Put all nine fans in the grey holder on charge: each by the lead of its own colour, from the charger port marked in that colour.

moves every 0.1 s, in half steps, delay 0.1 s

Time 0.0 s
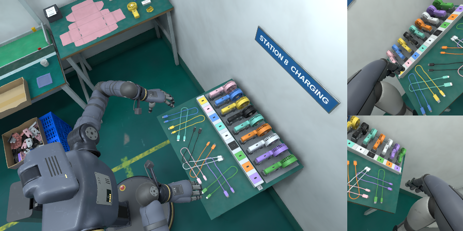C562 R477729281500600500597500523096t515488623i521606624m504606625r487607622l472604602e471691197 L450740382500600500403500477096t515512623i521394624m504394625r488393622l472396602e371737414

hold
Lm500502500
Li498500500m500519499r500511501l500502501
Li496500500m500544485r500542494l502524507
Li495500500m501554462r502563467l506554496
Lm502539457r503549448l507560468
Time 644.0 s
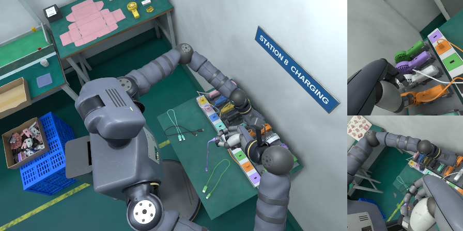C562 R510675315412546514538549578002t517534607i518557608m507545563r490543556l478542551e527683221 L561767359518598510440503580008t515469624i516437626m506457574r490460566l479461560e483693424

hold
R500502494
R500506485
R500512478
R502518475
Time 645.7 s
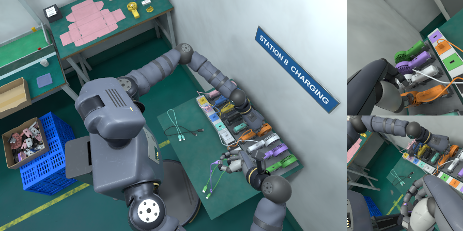C562 R511695300412546514538549578002t517534607i518557608m507545563r490543556l478542551e516693206 L561767359518598510440503580008t515469624i516437626m506457574r490460566l479461560e483693424

R499546502500504496500
R502560505501506492500
R502568510502508490500e481512483
R505570515503510488500
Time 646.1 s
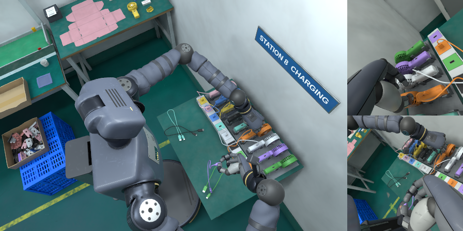C562 R512707301415549518543547577002t517534607i518557608m507545563r490543556l478542551e513696203 L561767359518598510440503580008t515469624i516437626m506457574r490460566l479461560e483693424

R506570518502512486500t502507497
R506570522502514486500t502509496i502492495
R507568529502516484500t502507497i502493496
R508566534503516482500t501507496
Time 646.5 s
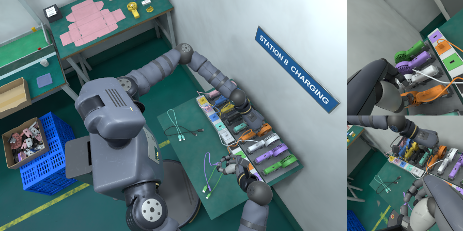C562 R513723306422557526555540573002t518534607i519557608m507545563r490543556l478542551e509700201 L561767359518598510440503580008t515469624i516437626m506457574r490460566l479461560e483693424

R505562539502518479500t501509495i501492495
R504560543501518481500t501510494i501490494
R504556547503516482500t501512494i501489493
R501554550503516482500t501513493i502488492
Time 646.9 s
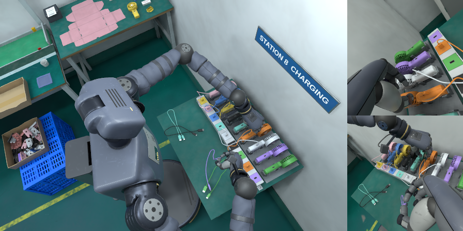C562 R515737315435567536568530566002t518534607i520556608m507545563r490543556l478542551e509705203 L561767359518598510440502580008t515469624i516437626m506457574r490460566l479461560e483693424

R498552551502514484500t501515491i502486491
R495552552502512486500i503487491
R494548552501510487500t501517490i503485491
R491542546502508490500
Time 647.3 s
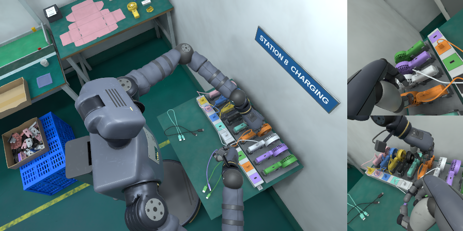C562 R515749327446573543577521560002t518534607i519556608m507545563r490543556l478542551e510714210 L561767359518598510440502580008t515469624i516437626m506457574r490460566l479461560e483693424

R493524527t501515492i503487492
R497508507t500510495i501491495r500501499
Rt500508495i501493496
hold
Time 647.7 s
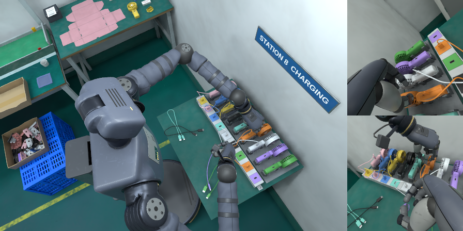C562 R514753332450574545579518558002t518534607i519556608m507545563r490543556l478542551e510721215 L561767359518598510440503580008t515469624i516437626m506457574r490460566l479461560e483693424

R500500500500502500500
hold
hold
hold
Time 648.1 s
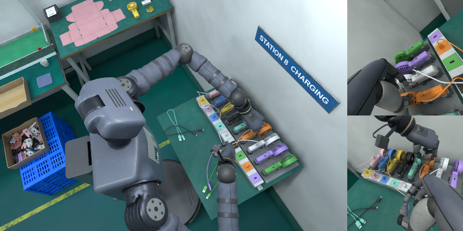C562 R514753332450574546580518557002t518534607i519556608m507545563r490543555l478542551e510721215 L561767359518598510440503580008t515469624i516437626m506457574r490460566l479461560e483693424

hold
hold
hold
hold
